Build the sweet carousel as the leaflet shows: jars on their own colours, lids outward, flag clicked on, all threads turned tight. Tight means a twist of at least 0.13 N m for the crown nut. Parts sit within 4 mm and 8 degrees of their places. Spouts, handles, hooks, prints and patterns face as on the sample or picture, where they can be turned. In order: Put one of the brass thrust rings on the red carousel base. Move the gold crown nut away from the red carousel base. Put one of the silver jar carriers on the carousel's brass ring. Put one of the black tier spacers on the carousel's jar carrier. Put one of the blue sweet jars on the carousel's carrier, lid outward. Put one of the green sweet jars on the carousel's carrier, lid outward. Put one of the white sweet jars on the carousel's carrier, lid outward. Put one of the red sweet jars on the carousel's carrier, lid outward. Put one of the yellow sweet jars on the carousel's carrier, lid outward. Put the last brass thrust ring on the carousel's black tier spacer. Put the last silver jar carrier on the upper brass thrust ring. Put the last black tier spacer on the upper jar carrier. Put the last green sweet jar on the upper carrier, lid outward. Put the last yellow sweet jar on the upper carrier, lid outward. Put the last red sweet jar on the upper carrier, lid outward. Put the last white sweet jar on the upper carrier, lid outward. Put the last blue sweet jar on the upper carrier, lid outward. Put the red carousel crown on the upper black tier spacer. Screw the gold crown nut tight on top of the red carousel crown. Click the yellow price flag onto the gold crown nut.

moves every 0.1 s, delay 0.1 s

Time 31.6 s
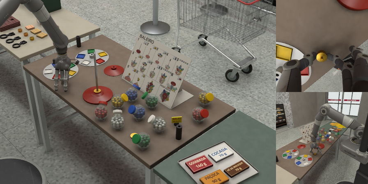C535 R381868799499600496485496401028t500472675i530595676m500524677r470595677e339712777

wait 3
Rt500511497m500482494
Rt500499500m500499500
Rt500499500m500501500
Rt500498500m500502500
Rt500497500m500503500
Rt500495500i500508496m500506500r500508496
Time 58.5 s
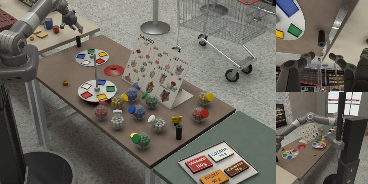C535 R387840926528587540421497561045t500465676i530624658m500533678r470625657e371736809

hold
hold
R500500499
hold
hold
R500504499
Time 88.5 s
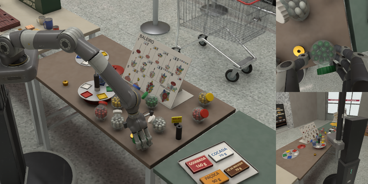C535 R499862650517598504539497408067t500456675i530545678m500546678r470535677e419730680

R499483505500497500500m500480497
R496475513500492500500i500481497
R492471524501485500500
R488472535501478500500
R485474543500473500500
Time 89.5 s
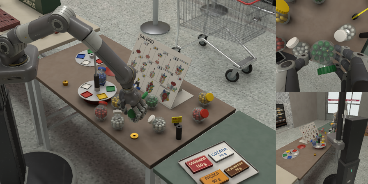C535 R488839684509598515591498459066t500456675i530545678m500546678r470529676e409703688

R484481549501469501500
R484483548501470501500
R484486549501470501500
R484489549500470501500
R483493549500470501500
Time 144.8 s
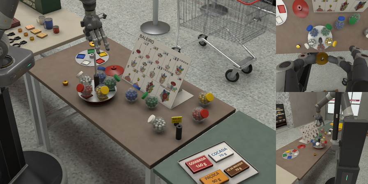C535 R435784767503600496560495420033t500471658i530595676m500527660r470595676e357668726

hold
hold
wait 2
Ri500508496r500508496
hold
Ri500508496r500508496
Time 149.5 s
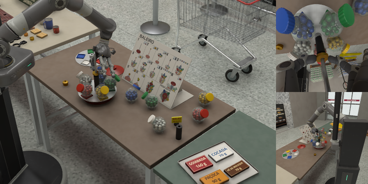C535 R436834769474587458562482424033t500472657i530626656m500528661r470622659e393709752

R500507500
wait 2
R500502499t500505498m500492497r500502498
Rt500502499m500497499r500501499
Rt500499500m500501500r500499500
Rt500498500m500502500r500499501
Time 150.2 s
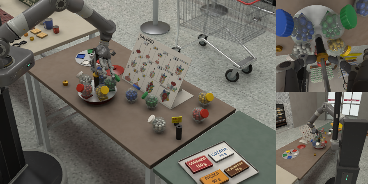C535 R436836769475587458562481424033t500472657i530626656m500528660r470623658e394711753

Rt500496500m500504500
R499500500t500495500m500505500
Rt500491505m500511507r500501499
Rt500491507i500499501m500508507r500502499
R500500500r500502498
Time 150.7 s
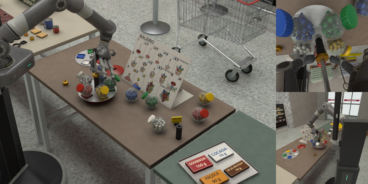C535 R436836769475587458562481424049t500465660i530626656m500537665r470622658e394711753

hold
hold
Rr500503497
Rr500503497
Rt500499500r500503497
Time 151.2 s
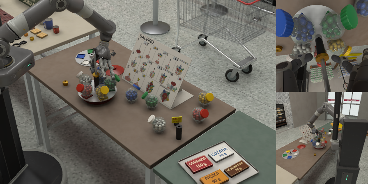C535 R436836769475587458562481424057t500459665i530625657m500540667r470620661e394711753

Rt500499501
Rr500506495
Rr500507494
Rr500505496
R501497501r500503497
R502494503
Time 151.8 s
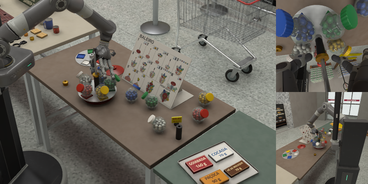C535 R436836769475587458562481424058t500458666i530625657m500540667r470623658e394711753

R503491506
R504489508
R504490507
R503493504
hold
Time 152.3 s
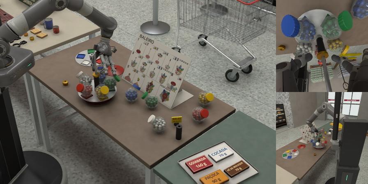C535 R438831772475587458562482424058t500458666i530625657m500540667r470625657e393710754

hold
hold
Rt500498502m500502502
Rt500486508m500514508
Rt500467513m500532512
Rt500460509m500540508
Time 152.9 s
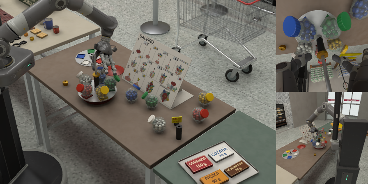C535 R438831772475587458562481424067t500454669i530625657m500545671r470625657e393710754

Rt500467503m500533502
Rm500519499
Rt500492499m500508499
Rt500494498
hold
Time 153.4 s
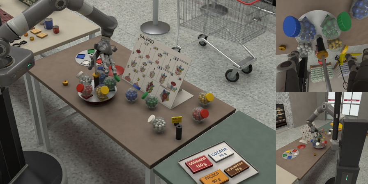C535 R438831772475587458562481424152t500411677i530625657m500590678r470625657e393710754

R499500503500498500500t500506499m500492500
R498500508500495500500t500511499m500488500
R496500516500489500500t500510499m500489499
R494501526501482501500t500509499m500490499
R492501534501477501500t500507500m500489500
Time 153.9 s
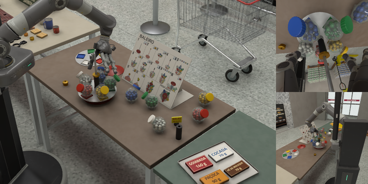C535 R437831778480587455572482433134t500420676i530625657m500577678r470625657e391711759

R491501539500473501500t500507500m500488500
R489502541500471500500t500506500m500488500
R489502541500471500500t500507500m500488500
R490502540500471501500t500507499m500488500
R490503541500471501500t500508499m500488500e487503517
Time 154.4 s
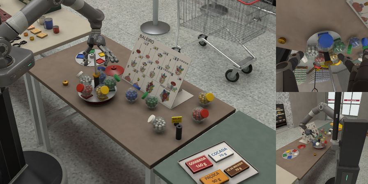C535 R433832797501587451595484473109t500429676i530625657m500561678r470625657e384711769

R490505541500471500500t500509500m500488500
R490505540500471500500t500509500m500488500
R490506540500471501500t500510500m500488500
R490507540500472501500t500510500m500488500
R490508540500472500500t500510500m500495500
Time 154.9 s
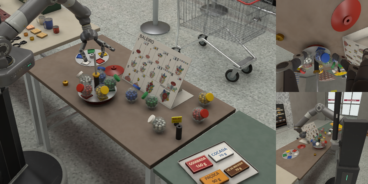C535 R428835820526587458595486529079t500441676i530625657m500543678r470625657e377713779

R490509540500471500500t500510500m500495500
R490510539500471500500t500512500
R491511539500471500500t500512500
R491513539500471501500t500503500
R492514539500471500500t500502500i500498502m500494499r500498502
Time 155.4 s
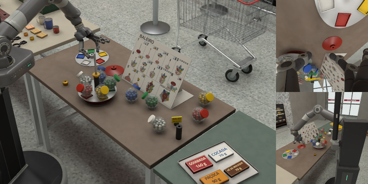C535 R423840843544587477565488575055t500456676i530625657m500535678r470625657e371717786

R492514539500471500500t500504500i500500501m500499500r500500501
R491515539500471500500t500505500m500501500e502513505
R492516539500471500500t500505500
R493517539500471500500i500501499
R494515537500472500500r500501499
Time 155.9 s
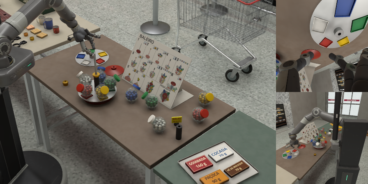C535 R418849866549587502515490598049t500461676i530623658m500533678r470624658e370724791

R494514533501475500500
R496510526501481500500r500502498
R498507516501487500500
R499504508501493500500
hold
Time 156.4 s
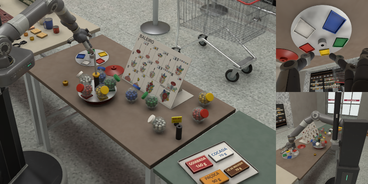C535 R415856883544587521472491596048t500463676i530623658m500534678r470623659e371733793

hold
R501499500
hold
hold
hold
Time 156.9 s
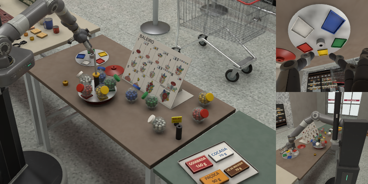C535 R415856884544587522472490595048t500463676i530623658m500534678r470623659e371733793

R500505500
R500511500
R500515501
R500515501
R499515500
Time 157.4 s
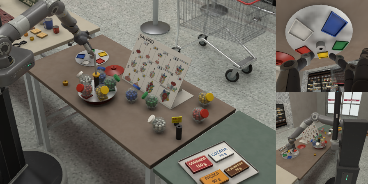C535 R415862884544587522472490595048t500463676i530623658m500534678r470623659e371738794

R499515500
R500514500
R500512499
hold
hold
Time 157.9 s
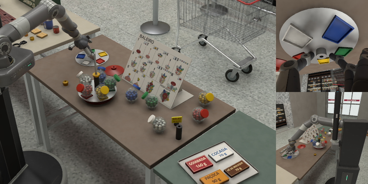C535 R415868884544587522472490595047t500463676i530623658m500534678r470623659e371742795

R500501500
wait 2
Rt500505500i500501499m500496500r500502498
hold
Rt500505500m500496500
Rt500505500i500502498m500496500
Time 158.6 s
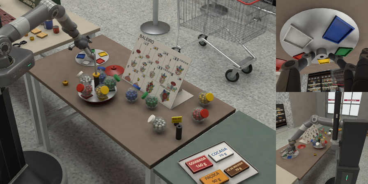C535 R415868884544587522472490595041t500467676i530623659m500531678r470622659e371743795

Rt500505500m500496500
Rt500505500m500496500
Rt500505500m500496500
Rt500505500m500496500
Rt500504498i500502498m500494498r500502498
Rt500513496i500499501m500480493r500499501
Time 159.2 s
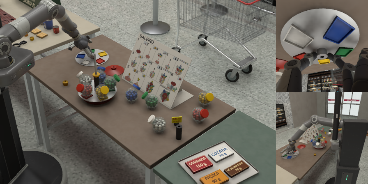C535 R415868884544587522472490595029t500473676i530621660m500525678r470621660e371743795

Rt500520492i500495504m500469487r500495504
Rt500514495i500491507m500478492r500491507
Ri500491507m500478492r500491507
R500494500t500516494i500492506m500475490r500492506
R500487500t500511496i500492505m500482493r500493505
R500477500t500510497i500496503m500483494r500496503
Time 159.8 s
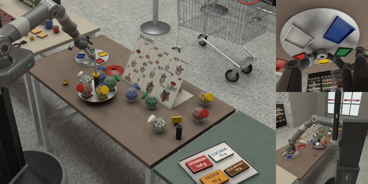C535 R415868884544587522472490595027t500474675i530611669m500525678r470610669e371742795

R500471500t500513496i500497502m500480493
R499473499t500515495i500497502m500476491
R500480497500501500500t500518493i500499500m500473489
R501479490500504500500t500520492i500503498m500470487
R503473481500507500500t500523491m500467485e503475490
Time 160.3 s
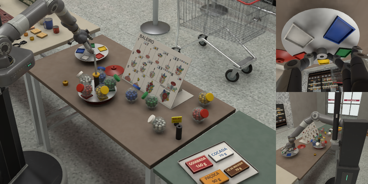C535 R415855882544587521474490596027t500474675i530603674m500524677r470607671e371731792

R504465471500511500500
R505460463500515500500t500522491
R506458458499517500500
R507458456499518500500
R507458455499518500500
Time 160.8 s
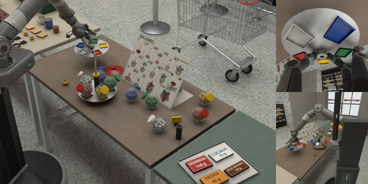C535 R419835862549587509501489599027t500474675i530606672m500524677r470607671e370710782

R507458455499518500500
R507458455499518500500
R507458456499519500500
R507458456499519500500
R507458456499518500500
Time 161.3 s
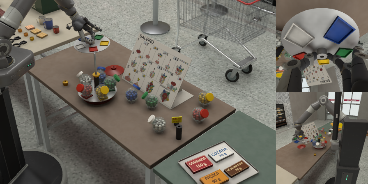C535 R423815839549587493531490594027t500474675i530606672m500524677r470607671e367694771

R507458455499518500500
R507458455500519501500e493477473
R507459455500519501500
R508460454499518500500
R508462453499519500500
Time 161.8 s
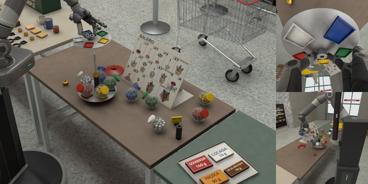C535 R427791812543587476564490576027t500474675i530606672m500524677r470607671e360678753

R508464452499520500500
R509469449499521500500
R510475446499522501500
R510486446499522501500
R510497449499521500500
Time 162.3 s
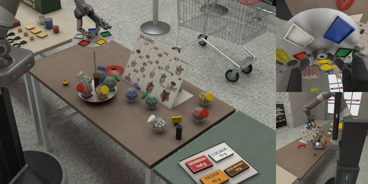C535 R432777783529587461589490545027t500474675i530606672m500524677r470607671e356671742

R508507458499517500500
R505511469500512500500
R503512483500507500500
R501510494
R499505500
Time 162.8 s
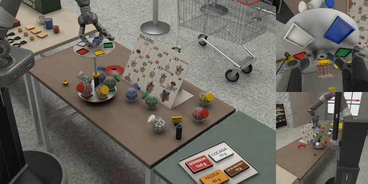C535 R435783768521587456596491527027t500474675i530606672m500524677r470607671e358672740

hold
R499497500
hold
hold
hold
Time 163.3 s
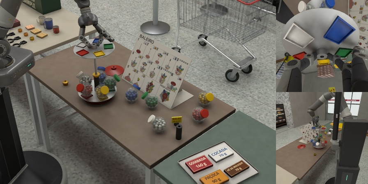C535 R434784768521587456596491527027t500474675i530606672m500524677r470607671e359672740

hold
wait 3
R499497500
hold
hold
hold
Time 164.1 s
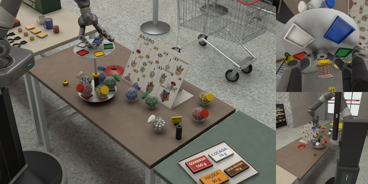C535 R434784768521587456596491527027t500474675i530606672m500524677r470607671e359672740

R499502500500499501500
R499506499501498502500
R499509499501498502500
R499509499501499501500
R498508500
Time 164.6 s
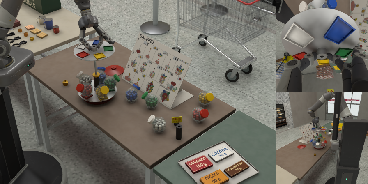C535 R434789768520588457595493529027t500474675i530606672m500524677r470607671e361673740

R499507501
R499508500
R499509500
R499512500
R499518500
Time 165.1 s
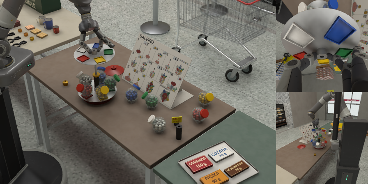C535 R434794768520588457595493529027t500474675i530606672m500524677r470607671e363675741

R499526500
R499533500
R499536500
R499536499
R499533499
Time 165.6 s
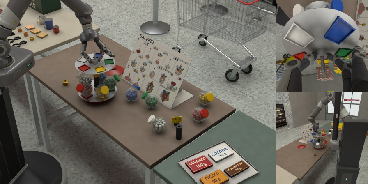C535 R434812768520588457595493529027t500474675i530606672m500524677r470607671e370681746

R499530500501499500500
R499523500
R499514500
R499509500
R499506500
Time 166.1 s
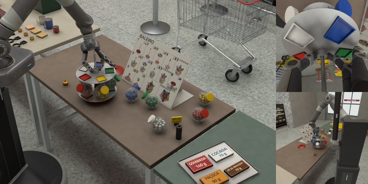C535 R434826768520588458595493530026t500474675i530606672m500524677r470607671e377689751

hold
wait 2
R500500499t500516494i500502499m500474489
Rt500506498i500501500m500491497
Rt500499500m500501500r500501500
Rt500498500m500502500
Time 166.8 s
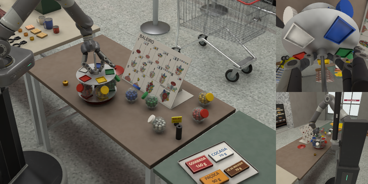C535 R434827768520589458595493530029t500473675i530606671m500526678r470607671e378690751

Rt500497500m500502500
Rt500496500m500503500
Rt500492500i500508494m500508500r500509494
Ri500507495m500507500r500513491
Ri500513490m500504500
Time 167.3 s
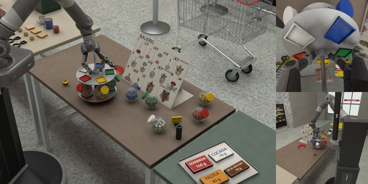C535 R434827768520589458595493530041t500467675i530607671m500532678r470612668e378690751

Ri500512491r500506495
Rr500505496
Rr500505496
Ri500505496r500505496
Ri500505496r500504496
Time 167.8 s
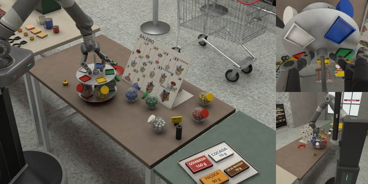C535 R434827768520589458595493530047t500464675i530616664m500534678r470621660e378690751

Ri500505496r500503497
Ri500505495r500504497
R500496502i500504496
R499492505i500504496r500503497
R497484509r500501499
